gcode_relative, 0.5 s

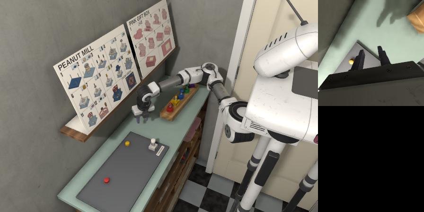R 741 -20 105, 18 -15 -97, -62 -78 0, 38. Base. Camera 233 817 1015, 34 -69 -64, -90 -44 1

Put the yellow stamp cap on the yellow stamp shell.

G91 G1 X23.1 Y93.8 Z-32.5 A-1.8 B-2.9 C2.9 S38.4
